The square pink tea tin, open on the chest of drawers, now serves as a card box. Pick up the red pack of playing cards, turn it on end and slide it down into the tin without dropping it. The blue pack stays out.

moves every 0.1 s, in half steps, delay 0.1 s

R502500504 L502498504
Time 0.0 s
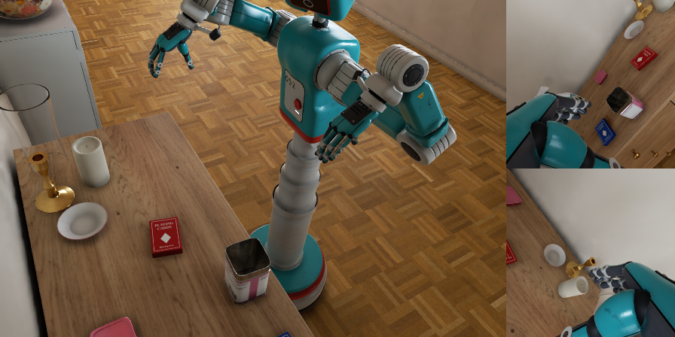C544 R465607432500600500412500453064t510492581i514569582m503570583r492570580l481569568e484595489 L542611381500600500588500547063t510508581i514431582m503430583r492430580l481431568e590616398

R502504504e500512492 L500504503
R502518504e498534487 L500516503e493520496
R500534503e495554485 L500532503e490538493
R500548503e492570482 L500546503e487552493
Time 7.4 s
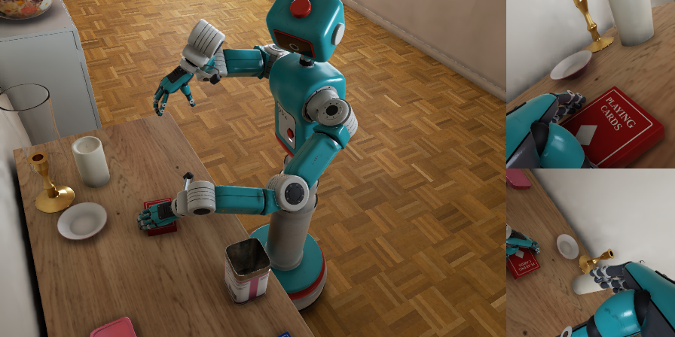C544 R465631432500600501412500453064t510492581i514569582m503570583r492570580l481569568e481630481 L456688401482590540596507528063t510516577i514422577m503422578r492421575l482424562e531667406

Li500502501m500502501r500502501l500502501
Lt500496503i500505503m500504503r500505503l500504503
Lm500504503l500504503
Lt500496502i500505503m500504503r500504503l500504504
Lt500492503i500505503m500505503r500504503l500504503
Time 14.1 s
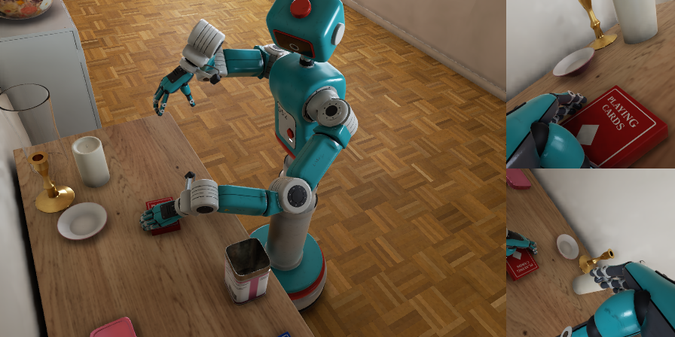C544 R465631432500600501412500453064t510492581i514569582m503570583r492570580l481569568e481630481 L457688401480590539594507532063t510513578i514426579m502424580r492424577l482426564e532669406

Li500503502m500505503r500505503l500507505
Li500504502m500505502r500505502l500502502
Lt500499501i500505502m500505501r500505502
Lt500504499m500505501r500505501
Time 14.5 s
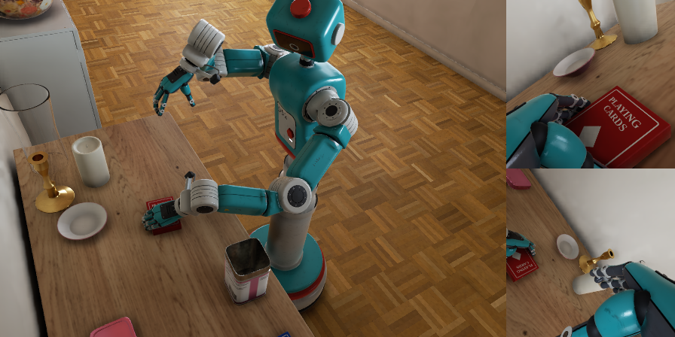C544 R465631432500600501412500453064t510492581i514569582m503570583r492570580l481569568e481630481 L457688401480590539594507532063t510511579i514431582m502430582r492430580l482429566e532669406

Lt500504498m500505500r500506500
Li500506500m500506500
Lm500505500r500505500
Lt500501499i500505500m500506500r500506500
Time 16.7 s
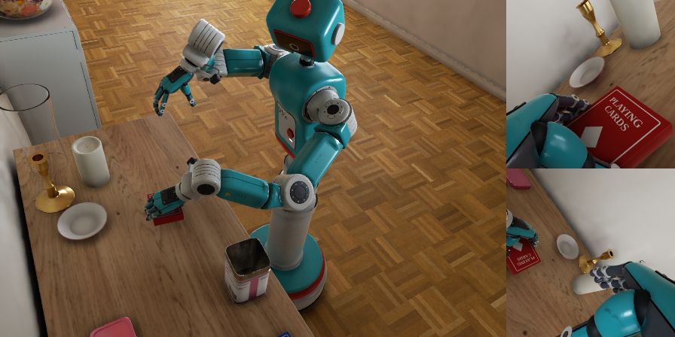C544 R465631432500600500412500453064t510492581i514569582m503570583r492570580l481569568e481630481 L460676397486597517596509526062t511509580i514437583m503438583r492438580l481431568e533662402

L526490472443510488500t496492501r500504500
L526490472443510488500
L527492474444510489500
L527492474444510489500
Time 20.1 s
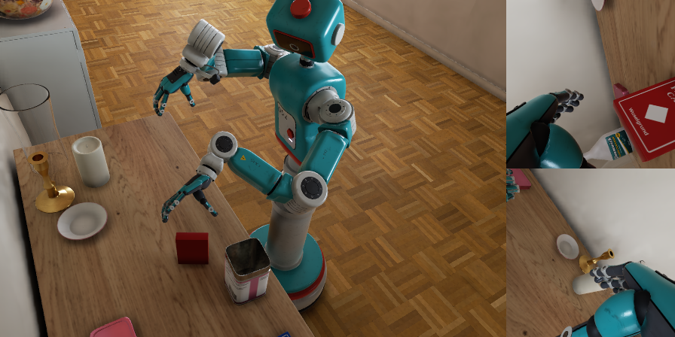C544 R465631432500600501412500453064t510492581i514569582m503570583r492570580l481569568e481630481 L477660377518566427592516537063t510520574i514418575m503417575r492418573l480421559e536657398

L501494493525454529500
L501496493526454527500
L503496494526456527500
L503494494525456529500e475488515
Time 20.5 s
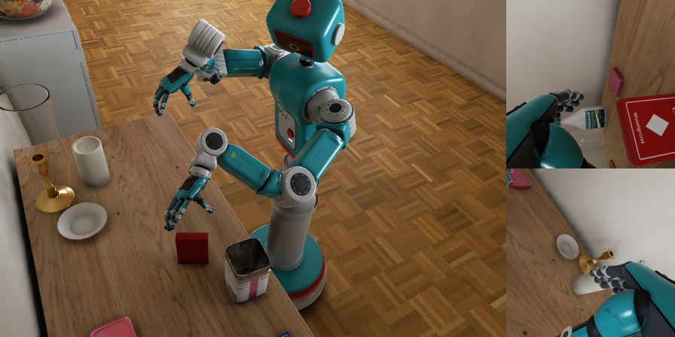C544 R465631432500600501412500453064t510492581i514569582m503570583r492570580l481569568e481630481 L478660376524582449570522568063t510520574i514418575m503417575r492418573l480421559e530657401

L503494494525454529500
L504496493526454527500
L504496493525456526500
L504496493525456526500
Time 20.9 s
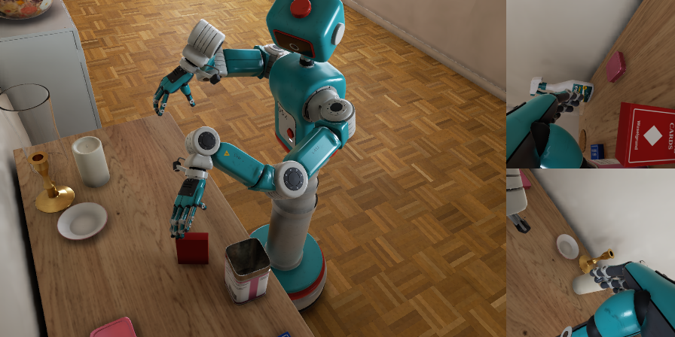C544 R465631432500600501412500453064t510492581i514569582m503570583r492570580l481569568e481630481 L478660374519594473539518590063t510520574i514418575m503417575r492418573l480421559e526654404

L504496496523458525500
L506496497522462523500
L506498497518468519500
L504498498515474517500
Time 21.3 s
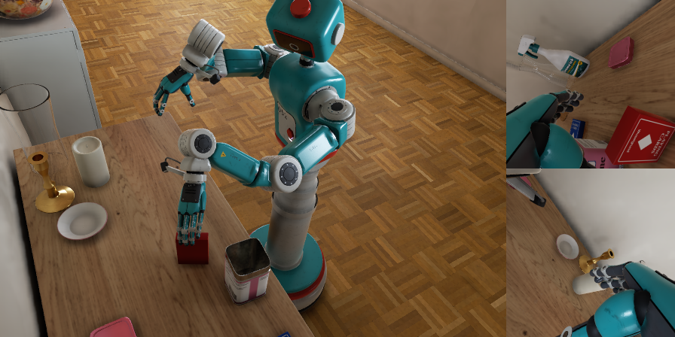C544 R465631432500600501412500453064t510492581i514569582m503570583r492570580l481569568e481630481 L478659373508599492510507599063t510520574i514418575m503417575r492418573l480421559e523651406

L504498498512478514500
L504498498509482511500
L504498501504490507500
hold
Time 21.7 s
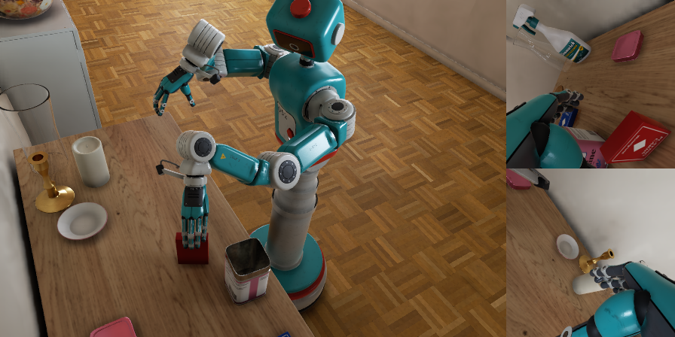C544 R465631432500600501412500453064t510492581i514569582m503570583r492570580l481569568e481630481 L478659372500600500497500600063t510520574i514418575m503417575r492418573l480421559e522650406

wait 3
Li500501500m500501500
Lt500497502i499504502m500510502r500506503
Lt501494505i497508505m500537498r500529504l501513508
Lt501490506i496510506m501547484r501550488l504540507
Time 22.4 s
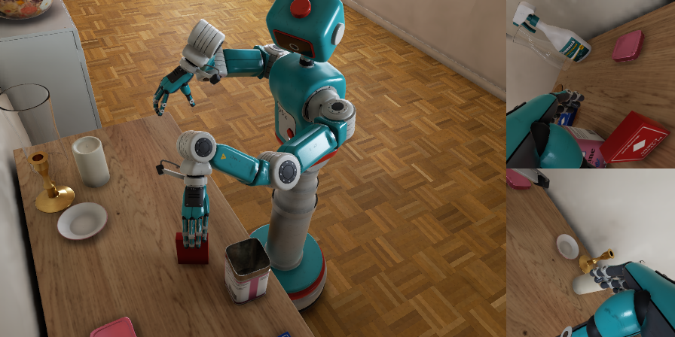C544 R465631432500600501412500453064t510492581i514569582m503570583r492570580l481569568e481630481 L478659372500600500497500600063t510518576i513422577m503433577r492428576l481424562e523650406

Lt501490505i497509505m501538475r501546472l505550489
Lt499493503r504524469l505537473
Lm501505490r501505484l503515475
Lm500501495r500501494l501502487
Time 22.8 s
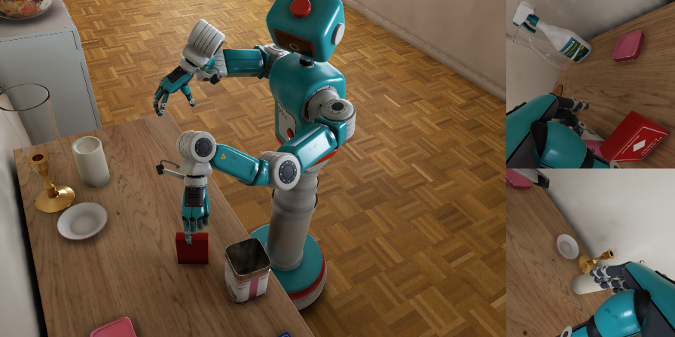C544 R465631432500600501412500453064t510492581i514569582m503570583r492570580l481569568e481630481 L478659372500600500497500600048t510508581i510430582m504470553r493473546l486475544e523650406

Lm500501496r500500497
L503510506t500486501i500511501
L503534506
L503546506t500488500i500512500l500500499
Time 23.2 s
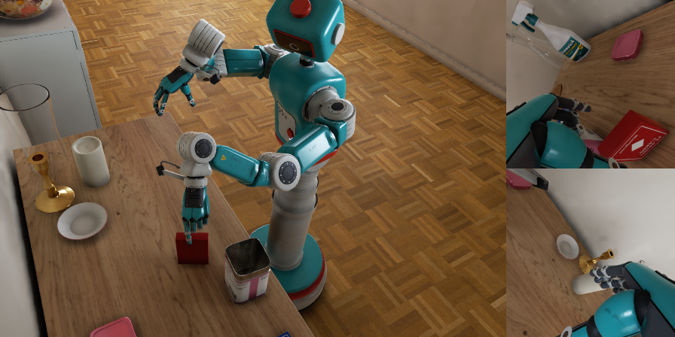C544 R465631432500600500412500453064t510492581i514569582m503570583r492570580l481569568e481630481 L478663373500600500497500600032t510498583i510440583m504471549r493473544l486475540e523652406

L503544506t500498500i500501500
L503530506500502500500t501495500i501507500m500500499r500500499
L504514504t500499500i500505500m501500500r500501500
Lt500498500i500504500m500500501r500500501
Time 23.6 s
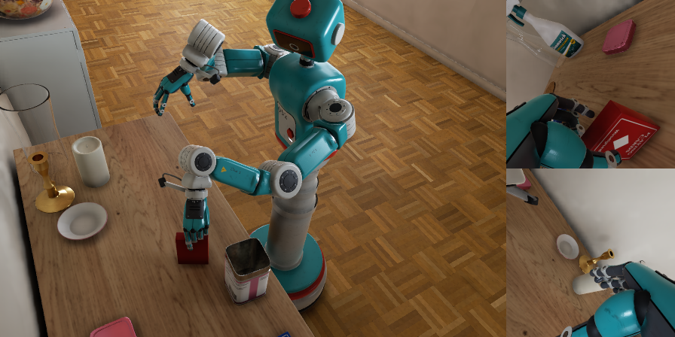C544 R465631432500600501412500453064t510492581i514569582m503570583r492570580l481569568e481630481 L478669373500600500498500600023t510492582i510447583m504471548r493474543l486475539e525657406

Li500502500m500500501
Lt500491499i501510499m500500499r500500499
Lt500496500i500505500m500500499r500500499
Lt500496500i500505500
Lt500496500i500504500m500500501
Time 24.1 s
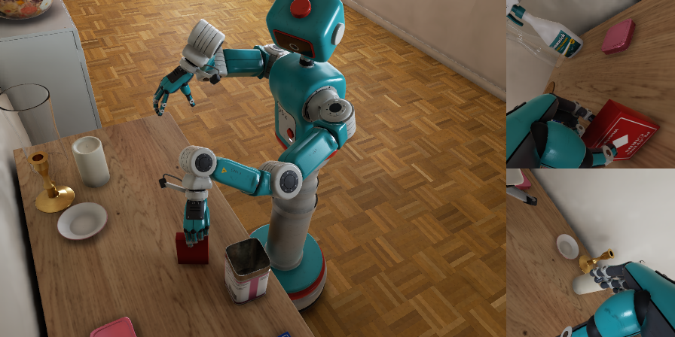C544 R465631432500600501412500453064t510492581i514569582m503570583r492570580l481569568e481630481 L478669373500600500498500600014t510487582i510454583m504471548r494474543l486475539e525657406

Lt500495500i500505500
Lt500495500i500505500
Lt500498500i500501500
Lt500494498i501507498m500500499
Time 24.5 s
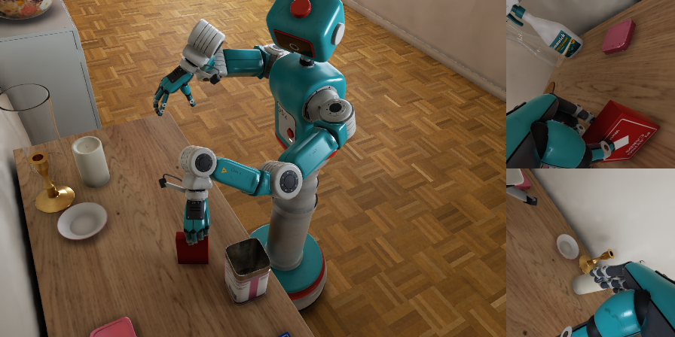C544 R465631432500600501412500453064t510492581i514569582m503570583r492570580l481569568e481630481 L478670373500600500498500600009t510483582i510458583m504471548r494474542l486475538e525657406

Lt500492498i501508497m500500498r500500498l501500498
Lt500491498i501509497
Lm500500498r500500498
Lt501491498i501508498m500500498r500500498l500500499
Lm500500498
hold
Lm500500498r500499499l500499499
L502488504
L503472503
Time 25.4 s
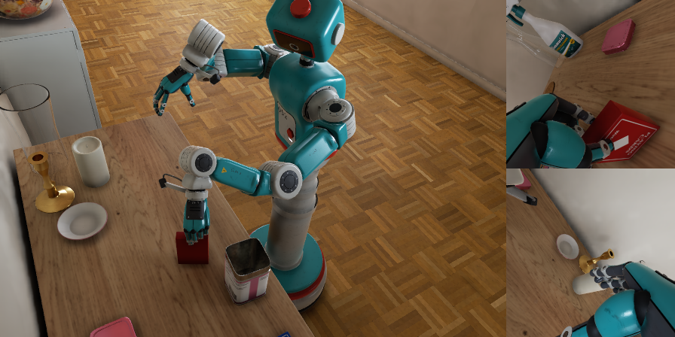C544 R465631432500600501412500453064t510492581i514569582m503570583r492570580l481569568e481630481 L478669373500600500498500600009t510483582i510458583m504471545r494473540l486474536e524656406

L507452501500502500500
L516434498500506500500
L527422492500514500500
L538416486500520500500e522454477
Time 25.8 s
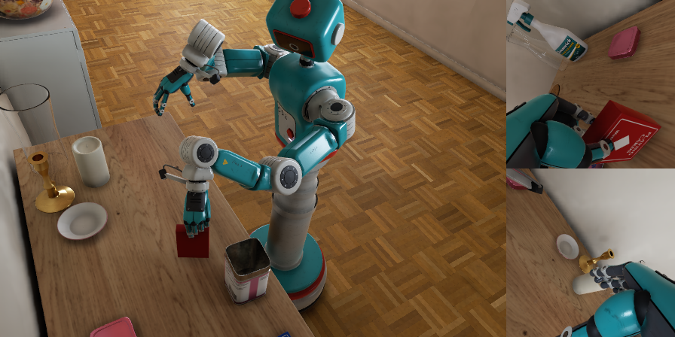C544 R465631432500600501412500453064t510492581i514569582m503570583r492570580l481569568e481630481 L480659372500600500501500600009t510483582i510458583m504471544r494473539l486474536e524650404

L548416481500524500500e536448468
L554418477500528500500e541446468
L561432475500528500500e547458470
L567452472500524500500
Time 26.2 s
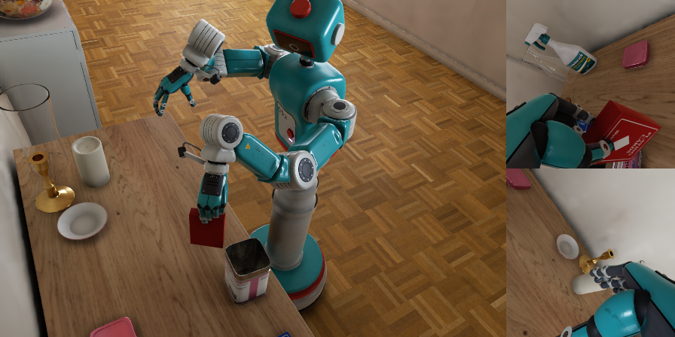C544 R465631432500600501412500453064t510492581i514569582m503570583r492570580l481569568e481630481 L489642367500600500520500598008t510483582i510458583m504471544r494473539l486474536e533640397

L566474471500520500500
L560494474500516500500
L550504479500510500500
L541506486500508500500
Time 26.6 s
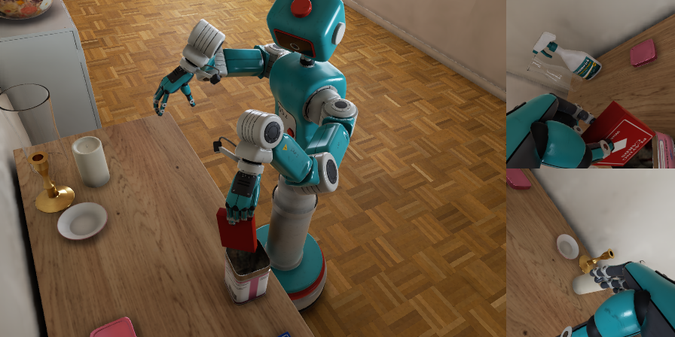C544 R465631432500600501412500453064t510492581i514569582m503570583r492570580l481569568e481630481 L502638360500600500533500594008t510483582i510458583m504471544r494473539l486474536e543641393

L528504491
hold
hold
hold
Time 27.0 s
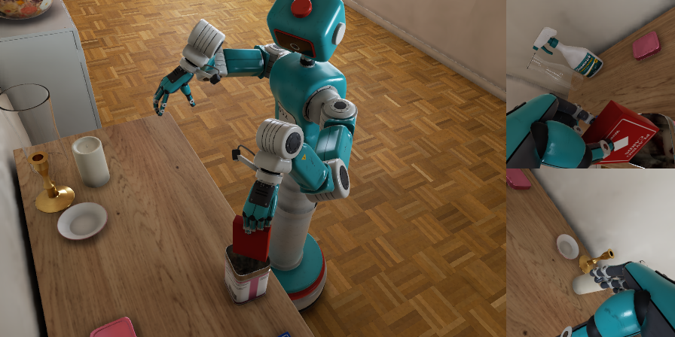C544 R465631432500600501412500453064t510492581i514569582m503570583r492570580l481569568e481630481 L507639358500600500535500594009t510483582i510458583m504471544r494473539l486474536e546642392

hold
Lt499492498
L502500504
hold
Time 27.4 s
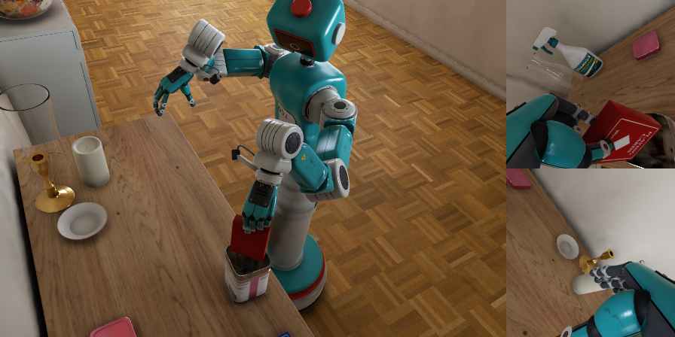C544 R465631432500600501412500453064t510492581i514569582m503570583r492570580l481569568e481630481 L507639358500600500535500594008t509483582i510458583m504471544r494473539l486474536e546642392

L502500504
hold
Lt502492498
hold
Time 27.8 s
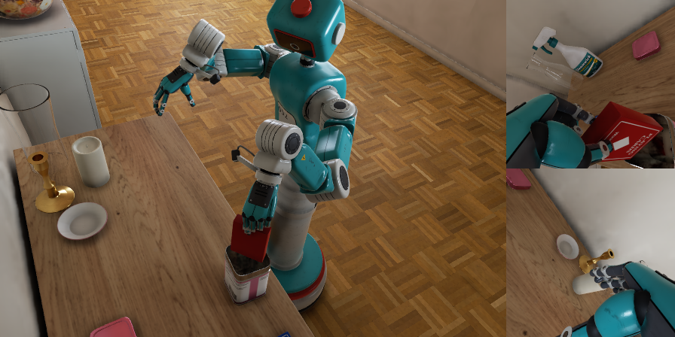C544 R465631432500600501412500453064t510492581i514569582m503570583r492570580l481569568e481630481 L507639358500600500535500594008t509483582i510458583m504471544r494473539l486474536e546642392

hold
L499502504497496497500
L499508504494490495500
L499512504
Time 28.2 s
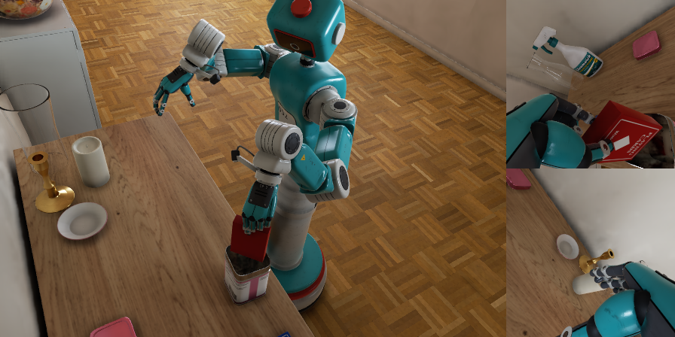C544 R465631432500600501412500453064t510492581i514569582m503570583r492570580l481569568e481630481 L506639358501600500534500594008t510483582i510458583m504471544r494473539l486474536e546642392

L500516503
L502522504
L502530504
L502544504
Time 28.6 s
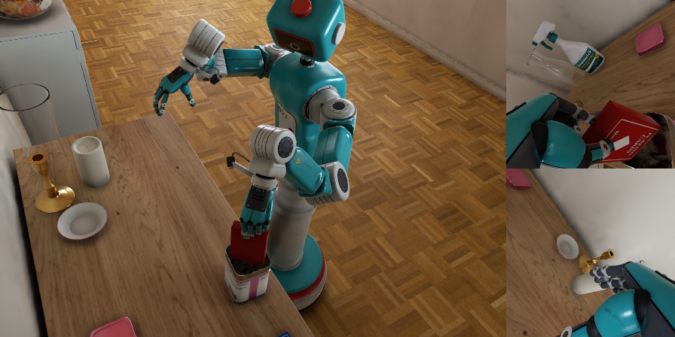C544 R465631432500600501412500453064t510492581i514569582m503570583r492570580l481569568e481630481 L506644358503600498531501595008t510483582i510458583m504471544r494473539l486474536e547646392

L503558503
L503564503
L502564504
L502566504
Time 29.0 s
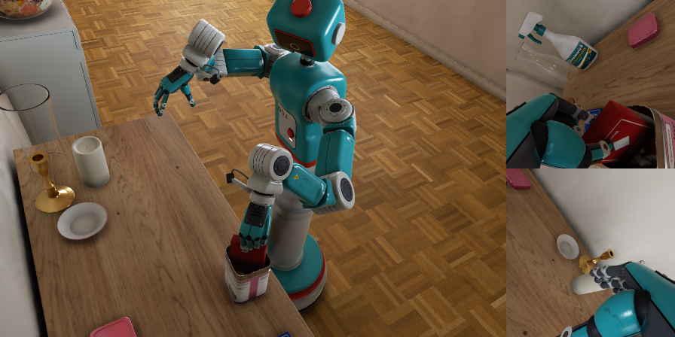C544 R465631432500600501412500453064t510492581i514569582m503570583r492570580l481569568e481630481 L506656358503600498531501595008t510483582i510458583m504471544r494473539l486474536e552654392

L502562504e520526502
L502544504
L502524504
L502508504
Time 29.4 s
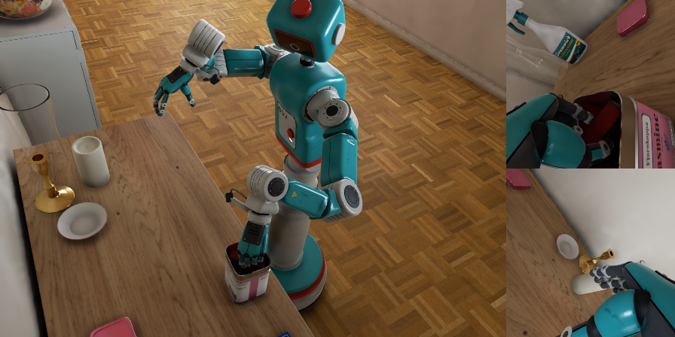C544 R465631432500600501412500453064t510492581i514569582m503570583r492570580l481569568e481630481 L506668358503600498531501595008t510483582i510458583m504471544r494473539l486474536e556658392

hold
hold
L501498501t500496499i501505499
Lt499500500i500501500
Lt500502500i500498500
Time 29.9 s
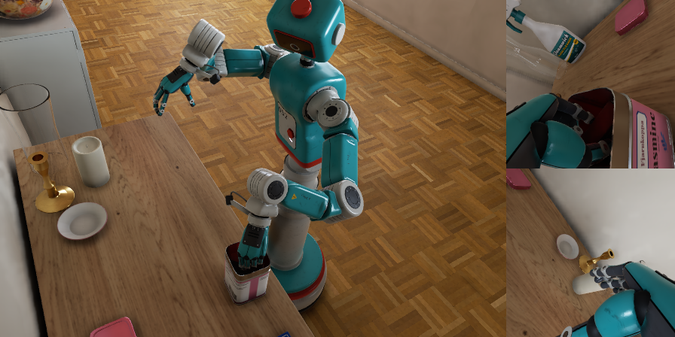C544 R465631432500600501412500453064t510492581i514569582m503570583r492570580l481569568e481630481 L506668358503600498531501595009t510483582i510458583m504471544r494473539l486474536e556658392

L502494504t500504500i500496500
L503474506t500506500i500492500m500500501r500500501l500500501
L505452510t501503500i500494500m500500503r500501502l500501502
L515436525m500500504
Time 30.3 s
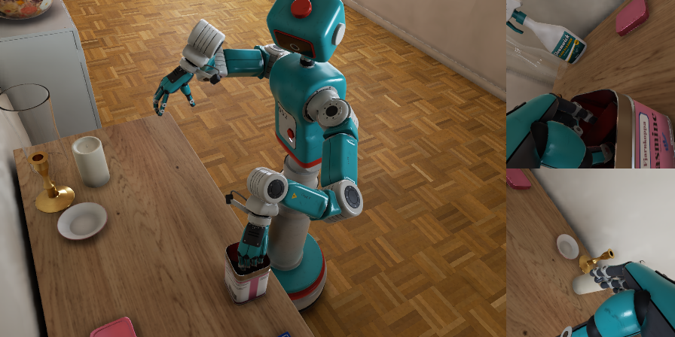C544 R465631432500600501412500453064t510492581i514569582m503570583r492570580l481569568e481630481 L506665358502600498531501595017t509488582i510452583m504471545r494473540l486474536e555656392

L527432544t500499500r500501502e504472493
L540442562l500500501e531462491
L546460571m500500501r500500501e558448491
L545474569r500499502l500500501e562444495
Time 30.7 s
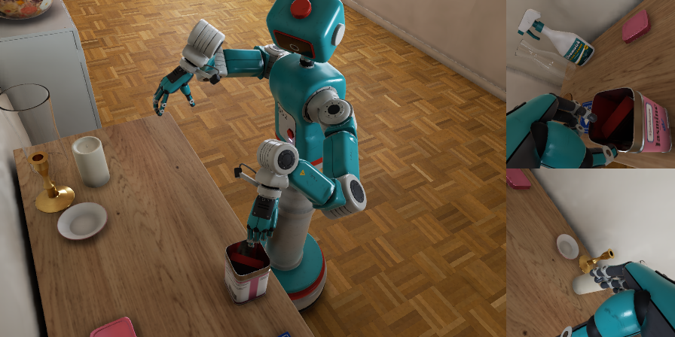C544 R465631432500600501412500453064t510492581i514569582m503570583r492570580l481569568e481630481 L512653368502600497531502595018t510488582i510450583m504471548r494474542l486475538e561648390

L539482558e550454500
L524490536e523474502
Le504490501
L502498504501500499500
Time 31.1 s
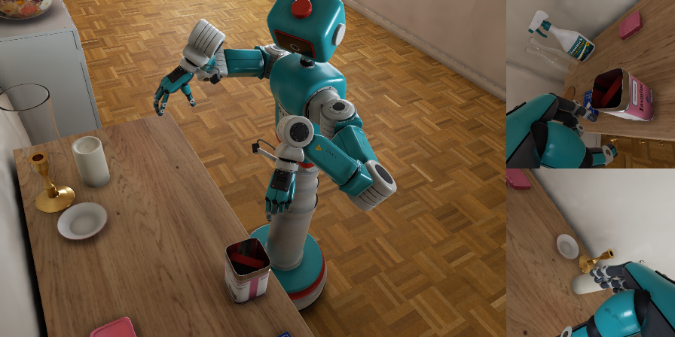C544 R465631432500600500412500453064t510492581i514569582m503570583r492570580l481569568e481630481 L518650377503600498531502595017t510488582i510450583m504471549r494473544l486475539e569642390

L500498503
hold
hold
hold
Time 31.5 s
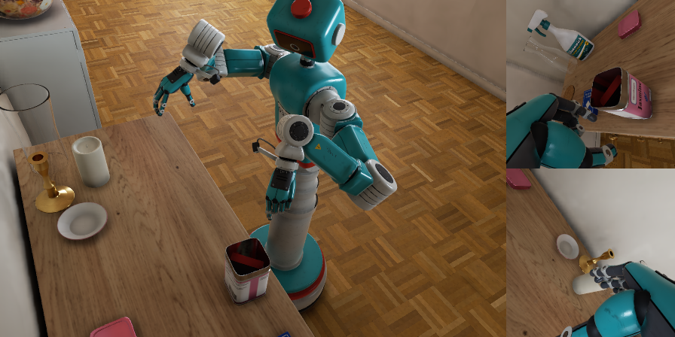C544 R465631432500600501412500453064t510492581i514569582m503570583r492570580l481569568e481630481 L518650377503600498531501595017t510488582i510450583m504471549r494473544l486475539e568642390

hold
hold
hold
hold
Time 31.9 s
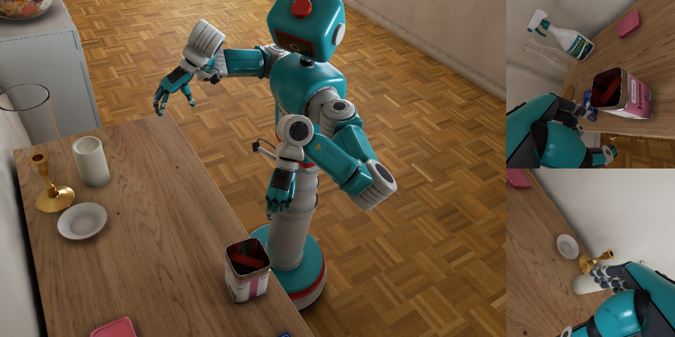C544 R465631432500600501412500453064t510492581i514569582m503570583r492570580l481569568e481630481 L518650377503600498531501595017t510488582i510450583m504471549r494473544l486475539e568642390

hold
hold
hold
hold
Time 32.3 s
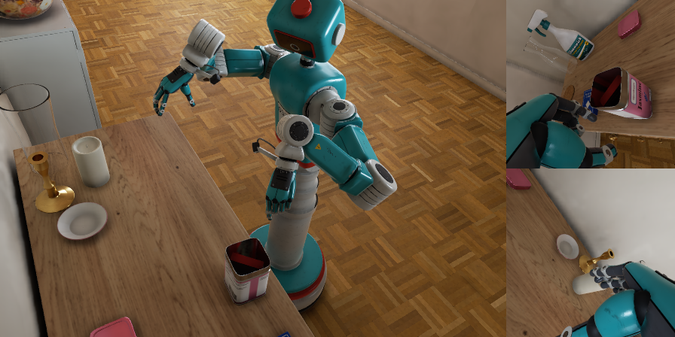C544 R465631432500600501412500453064t510492581i514569582m503570583r492570580l481569568e481630481 L518650377503600498531501595017t510488582i510450583m504471549r494473544l486475539e568642390

done
